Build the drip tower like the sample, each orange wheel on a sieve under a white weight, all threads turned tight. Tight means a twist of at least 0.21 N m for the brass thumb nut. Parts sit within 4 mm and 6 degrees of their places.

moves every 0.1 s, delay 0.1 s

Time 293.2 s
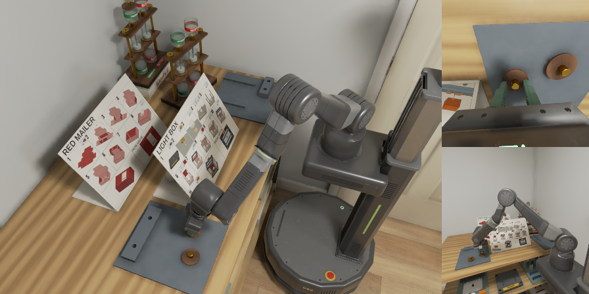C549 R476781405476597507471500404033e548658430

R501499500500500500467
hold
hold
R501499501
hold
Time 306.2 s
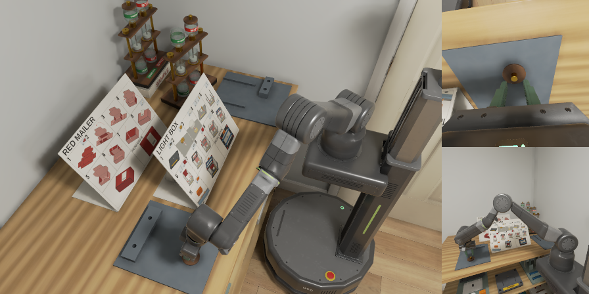C549 R476774381477597509462500407033e552665420

hold
hold
R501506501
R501513501
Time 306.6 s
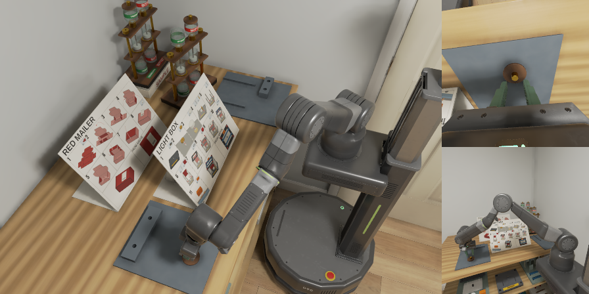C549 R475774381477597509462500407033e551665420

R501515501
R501513500
R501507501
R501502501
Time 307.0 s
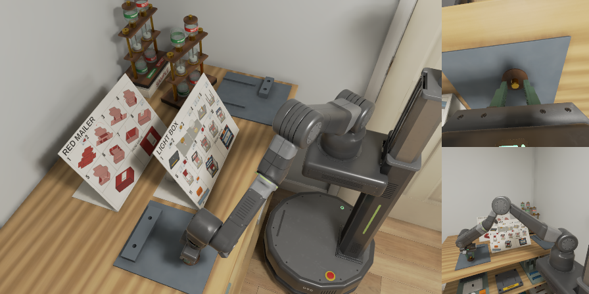C549 R476781381477597509462500407033e550669419

hold
R501499501500500499467
hold
R501499500500500500500
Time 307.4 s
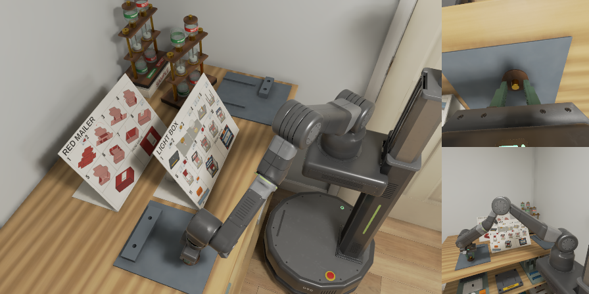C549 R476781382478597509462500407033e550669419

R501499500
hold
hold
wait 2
R501491501
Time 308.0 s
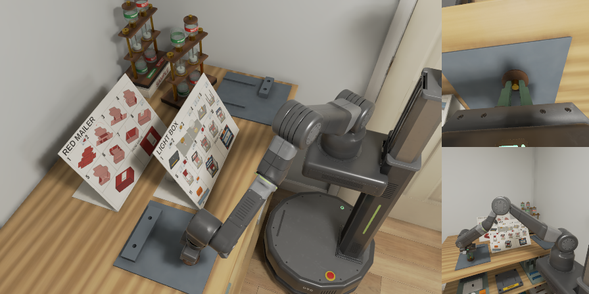C549 R476781381478597509462500407015e550669419

R501483503
R501476513
R502471527
R503468540
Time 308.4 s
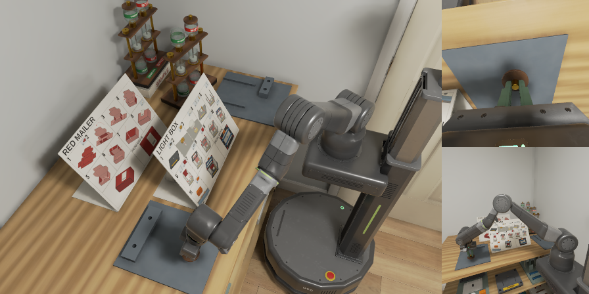C549 R476775384478597509462500407015e551664421

R503469550
R504471555
R504472556
R504472556
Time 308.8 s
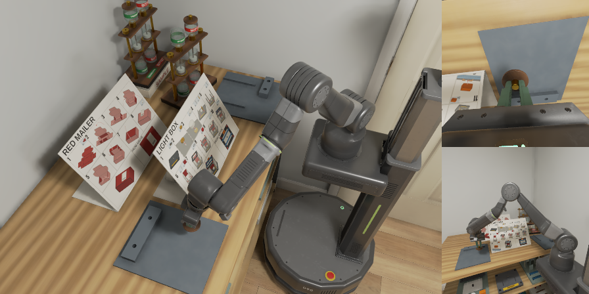C549 R477763401478597509462500407015e555649435

R504472556
R504473556
R503473556
R503473556
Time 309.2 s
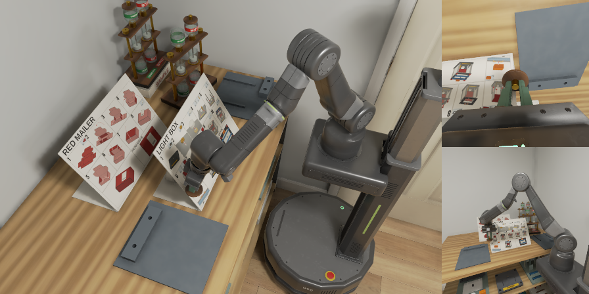C549 R478750429478597509462499407015e560637451

R504473556
R504473556
R504472557
R504472557
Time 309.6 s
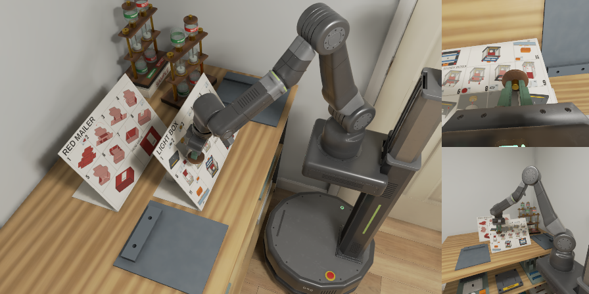C549 R479739451478597509462500407015e567629465

R504473556
R504473556
R504473556
R504473556
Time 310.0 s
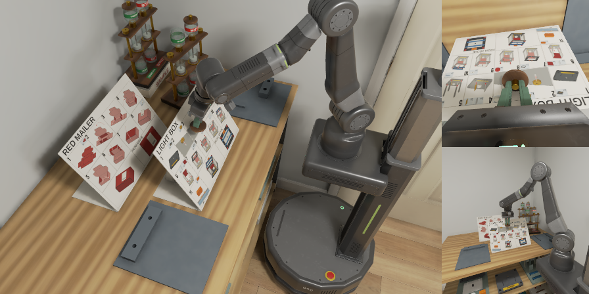C549 R481726478478597509462500407015e574623477

R504473556
R504472556
R504473556
R503473556
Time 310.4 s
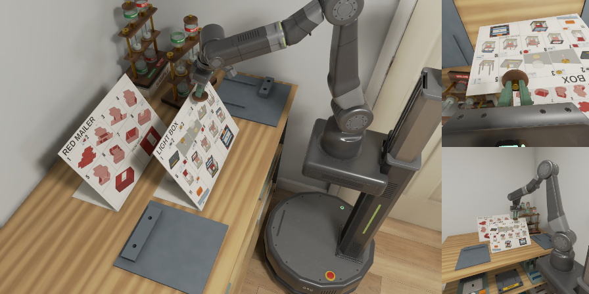C549 R482714503478597509462499407015e580621485

R503473556
R504473556
R503474556
R500475556
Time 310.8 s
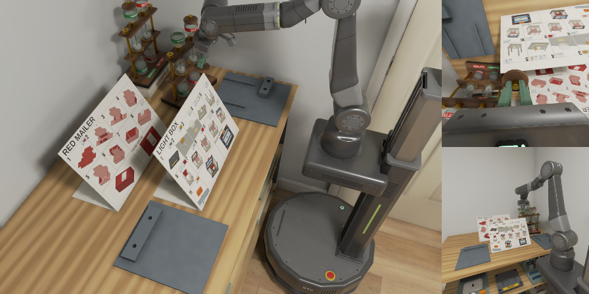C549 R484702528478597509462500407015e580621492

R495476556
R487478555
R479481553
R468488546
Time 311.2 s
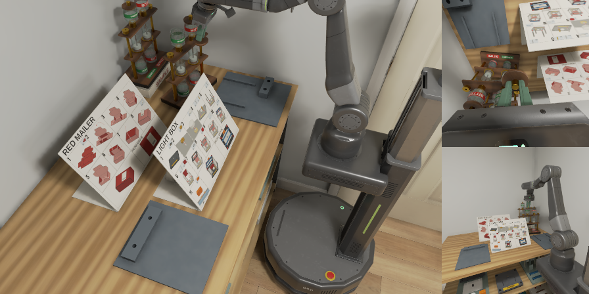C549 R481692553478597509462500407015e573624502

R459495539
R459503530
R466508522
R479509513
